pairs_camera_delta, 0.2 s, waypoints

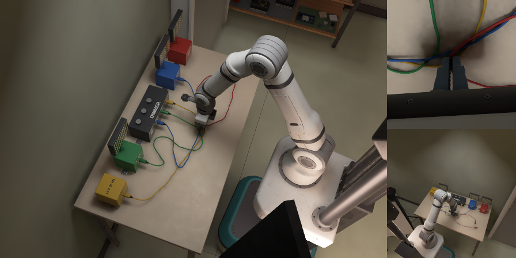R 42 -22 1584, -2 47 88, 34 -83 45, 3. Base. Camera 1416, 3 -47 -88

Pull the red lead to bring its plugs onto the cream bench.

position x=+0 y=+2 z=+2 rotation rx=-0.1 ry=-0.1 rz=+0.1 grip=+2 | base forward=+0 left=+0 turn_left=+0.0
